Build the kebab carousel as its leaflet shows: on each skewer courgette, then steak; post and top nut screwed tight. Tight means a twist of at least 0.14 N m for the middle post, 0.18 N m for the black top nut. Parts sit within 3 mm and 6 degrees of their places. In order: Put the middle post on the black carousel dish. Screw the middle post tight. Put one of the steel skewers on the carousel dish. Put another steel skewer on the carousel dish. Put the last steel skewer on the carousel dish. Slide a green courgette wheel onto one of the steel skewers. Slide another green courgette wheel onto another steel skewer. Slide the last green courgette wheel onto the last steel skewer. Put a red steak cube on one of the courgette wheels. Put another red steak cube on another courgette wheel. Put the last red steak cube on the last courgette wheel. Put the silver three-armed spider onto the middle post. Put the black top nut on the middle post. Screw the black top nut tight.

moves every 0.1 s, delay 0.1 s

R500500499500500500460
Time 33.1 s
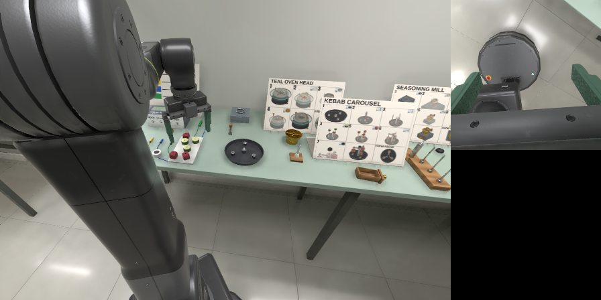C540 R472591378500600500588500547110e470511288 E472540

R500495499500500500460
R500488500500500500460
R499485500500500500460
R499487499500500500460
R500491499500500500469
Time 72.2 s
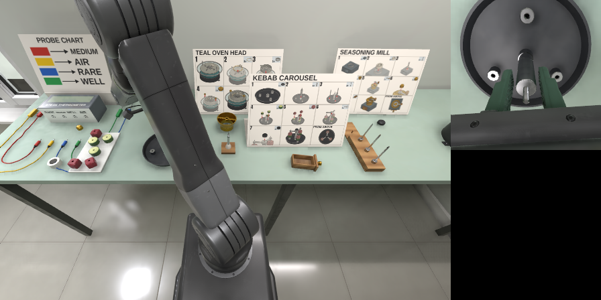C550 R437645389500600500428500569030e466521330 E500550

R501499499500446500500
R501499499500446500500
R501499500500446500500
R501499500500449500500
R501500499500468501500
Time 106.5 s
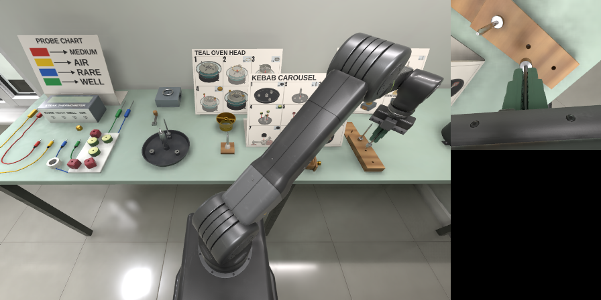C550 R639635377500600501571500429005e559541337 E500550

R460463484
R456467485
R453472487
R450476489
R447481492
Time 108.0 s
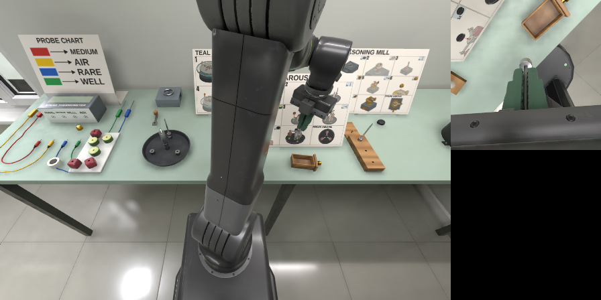C550 R556613368501600500571500429005e505509303 E500550

R443499500
R443500500
R444500500
R444499500
R444499500
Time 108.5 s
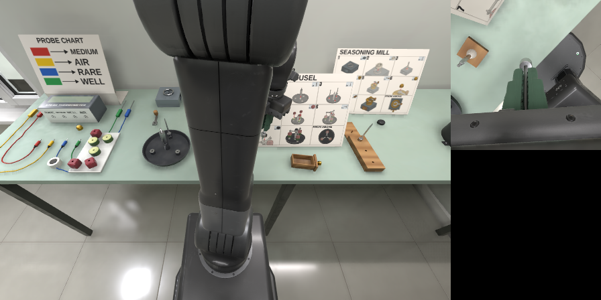C550 R526613368501600500571500429005e499508291 E500550

R444500500
R444500501
R443499501
R443499501
R443499501
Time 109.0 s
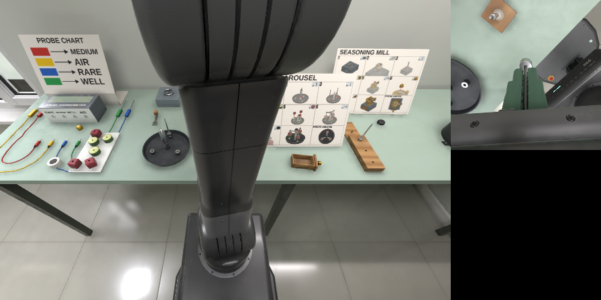C550 R495613368501600500571499429005e500508288 E500550

R444500501
R444501502
R443503503
R444506505
R445510507
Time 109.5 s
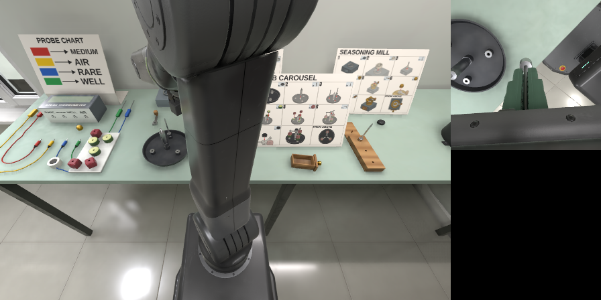C550 R465614369501600501571500429005e494508297 E500550

R446514510
R448519512
R451523515
R454527517
R457530518
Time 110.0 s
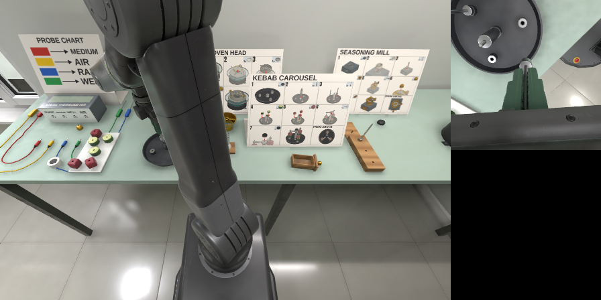C550 R437624375501600500571500429005e476513313 E500550

R462532518500500501500
R472530515
R485526509
R495517504
R499507501
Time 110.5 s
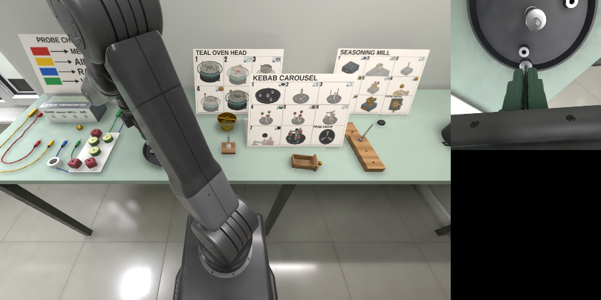C550 R423639382500600500571500429005e462520324 E500550

hold
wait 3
R502499500
hold
hold
hold
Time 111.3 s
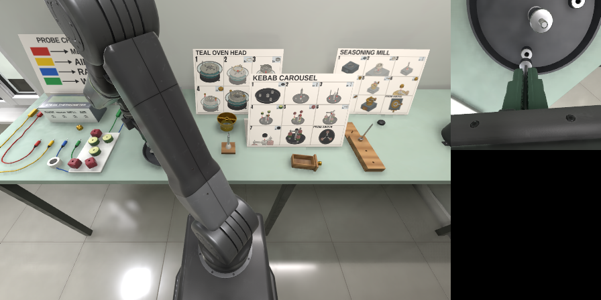C550 R423640382500600500571500429005e462521325 E500550

R501500500
R502502500
R502503499
R502504499
R501504499
R501505499
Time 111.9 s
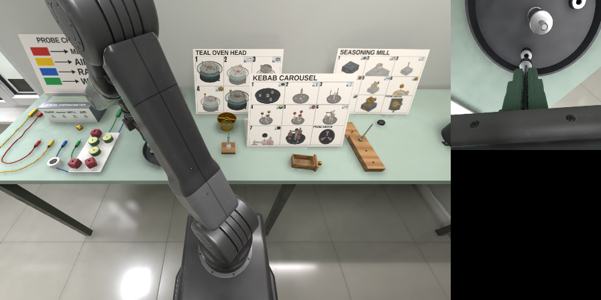C550 R423642382500600500571500429005e461521326 E500550

R501505499
R501504499
R502504499
R502504500
R501504500
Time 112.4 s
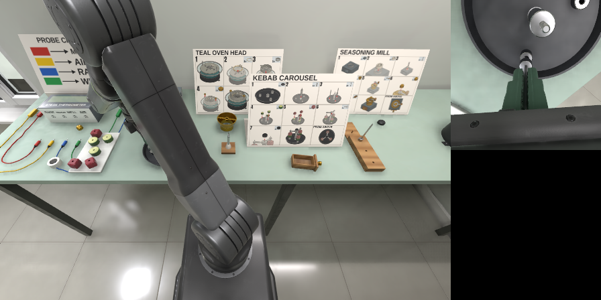C550 R423645382500600500571500429005e460522327 E500550

R500504500
R501504499
R501504499
R501505499
R501505499
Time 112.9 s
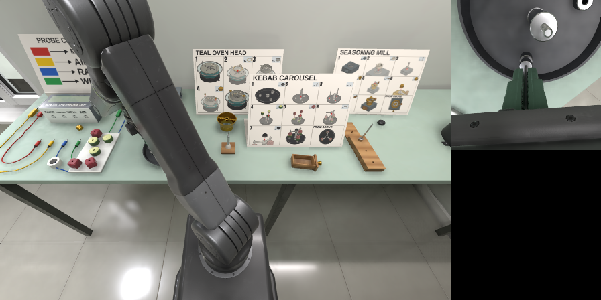C550 R423648382500600500571500429005e458523328 E500550

R501504500
hold
hold
R501499500
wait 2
R501499499
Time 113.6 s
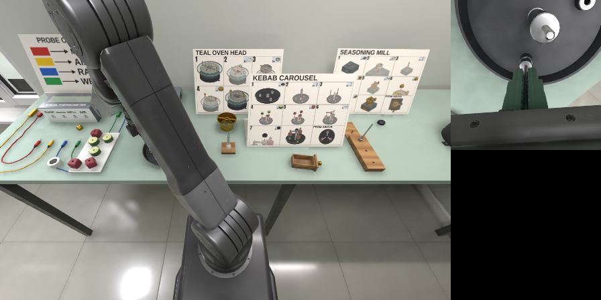C550 R423649382500600500571500429005e458524328 E500550

R501499499500500500518
hold
hold
hold
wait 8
R501489499
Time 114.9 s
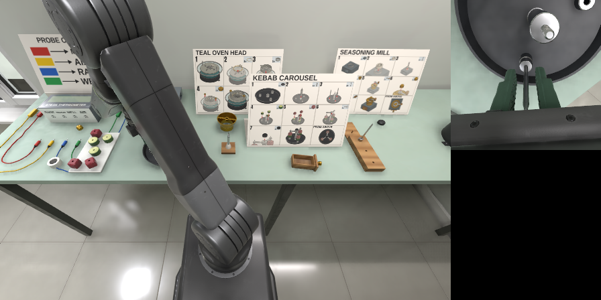C550 R423649382500600500571500429023e458524328 E500550

R501476500
R501465499
R502459499
R504455499
R510456500
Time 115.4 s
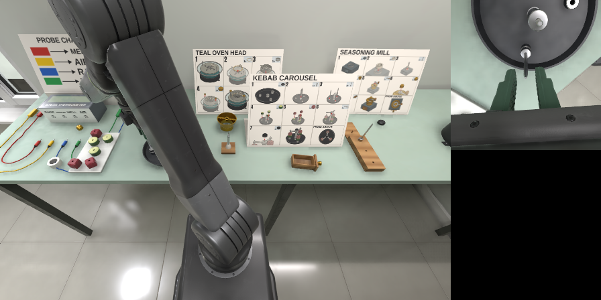C550 R423630382500600500571500429023e467518320 E500550

R527470502
R545487503
R553497503
R554499503
R554500503
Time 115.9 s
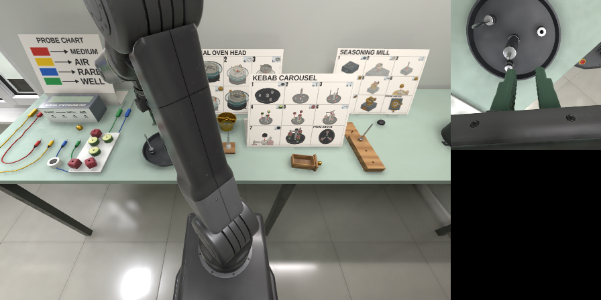C550 R445622384500600500571500429023e480513315 E500550

R555500503
R555500503
R554500503
R554500503
R554500503
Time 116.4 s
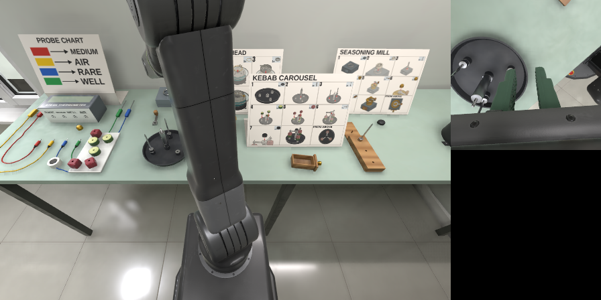C550 R475622385499600500571500429023e490510311 E500550

R554500503
R555500503
R555499504
R554499504
R554500504
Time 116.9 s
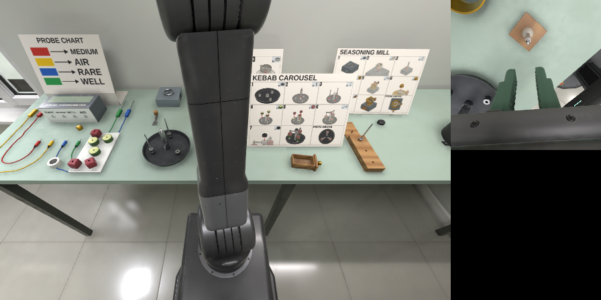C550 R504622387499600500571500429023e496510312 E500550

R554500503
R554500503
R554500504
R555500504
R555500504
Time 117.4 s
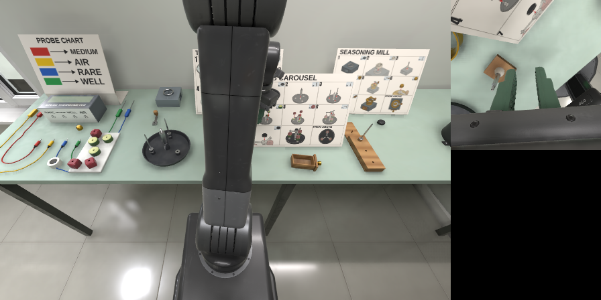C550 R533622389499600500571500429023e504512318 E500550

R554500503
R554500503
R554500503
R554501504
R553500504
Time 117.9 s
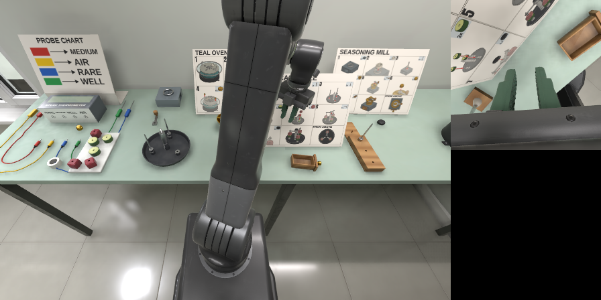C550 R563622390499600500571500429023e516516327 E500550

R553500503
R553500502
R553500503
R553499503
R552499503
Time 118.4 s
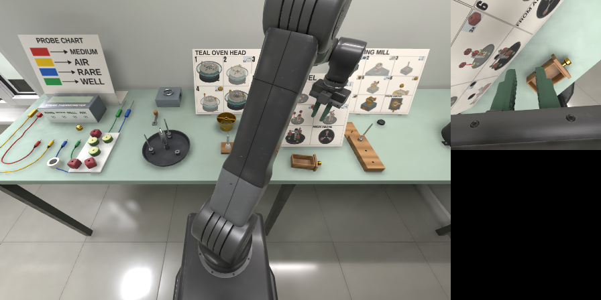C550 R592622392499600500571500429023e531524335 E500550

R552499502
R552500502
R552500502
R552499503
R552499503
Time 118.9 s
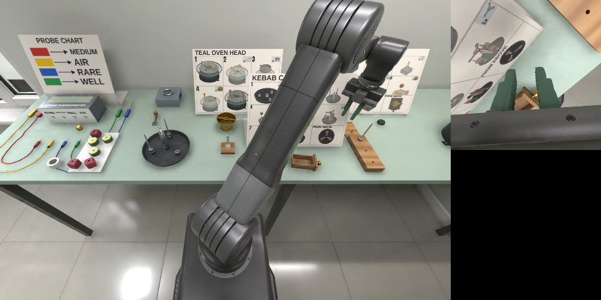C550 R621622394500600500571500429023e549536343 E500550

R552500502
R550501502
R544503502
R528509501
R513514500
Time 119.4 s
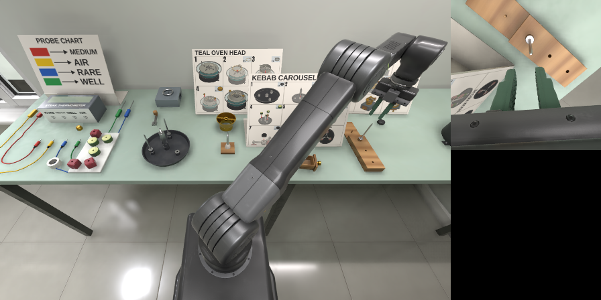C550 R645625395499600500571500429023e566556349 E500550

R504509500
R500502499
hold
hold
hold
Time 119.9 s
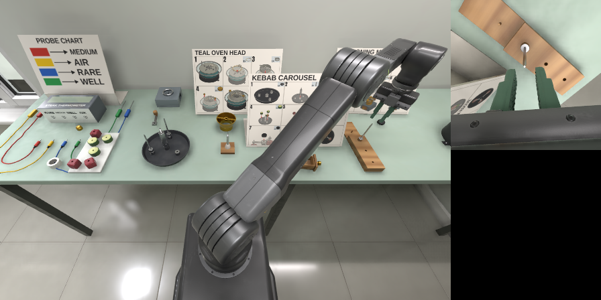C550 R647627395500600500571500429023e567557349 E500550

hold
R498499499
R497499498
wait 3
R499508500
R499519501
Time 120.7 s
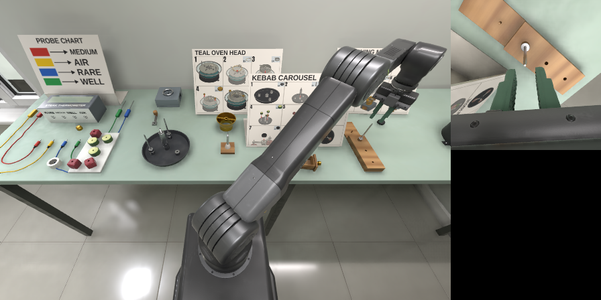C550 R646628395500600500571500429023e567557349 E500550

R499525500
R499526499
R499527499
R499526499
R499522499
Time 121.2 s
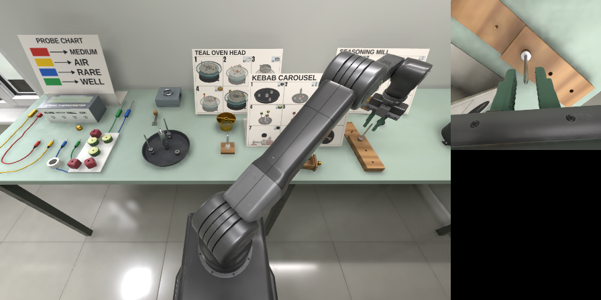C550 R647642395500600500571500429023e569561351 E500550

R499518499
R499509499
R499502499
hold
hold
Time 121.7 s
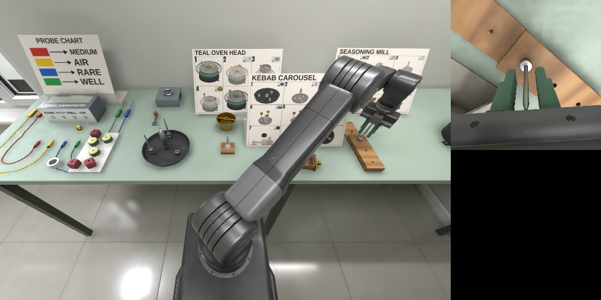C550 R647649395500600500571500429023e569563351 E500550

R499499499500500500477
hold
hold
hold
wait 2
R498492499
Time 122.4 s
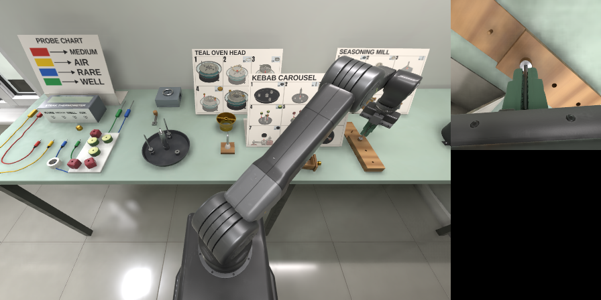C550 R647649395500600500571500429005e570563351 E500550

R496480499
R489468498
R477461498
R468457497
R463458496
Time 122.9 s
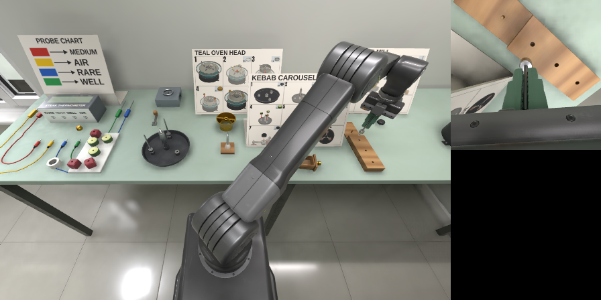C550 R638632395500600500571500429005e561550348 E500550

R460462495
R456467496
R453472495
R449477495
R447482495
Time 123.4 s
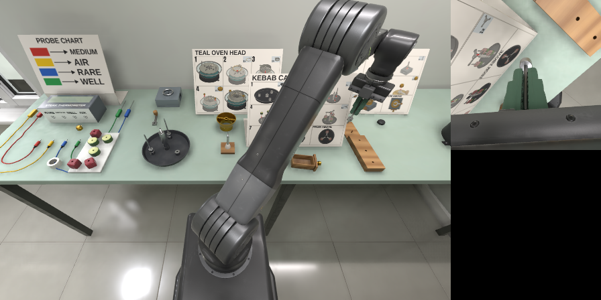C550 R614616393500600500571500429005e543531339 E500550

R446488495
R446493495
R445496495
R445498495
R445499494
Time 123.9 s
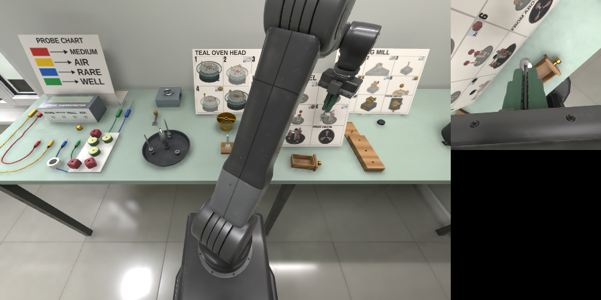C550 R585613391501600500571500429005e524519330 E500550

R445499494
R444499495
R444499495
R445499495
R445499494
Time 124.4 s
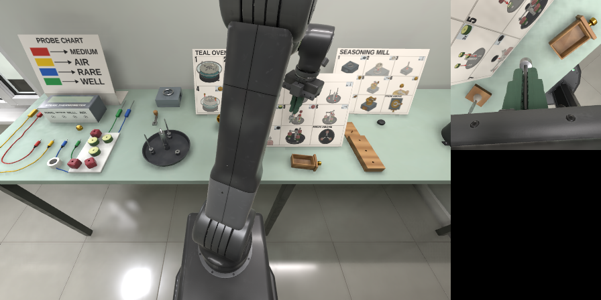C550 R555613389501600500571499429005e510513319 E500550

R445499495
R445499495
R445499495
R445499495
R445499496
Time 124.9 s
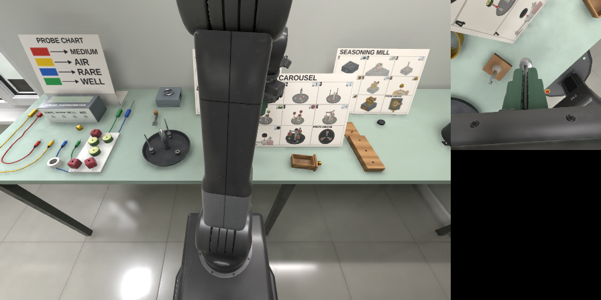C550 R525612386501600500571499429005e501510309 E500550

R445499496
R445499495
R445500495
R445501496
R446505496
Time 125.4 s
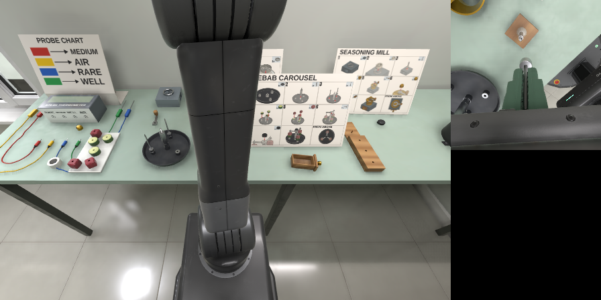C550 R495613384501600500571499429005e496509304 E500550

R446509496
R447513496
R448517496
R451523496
R453528497
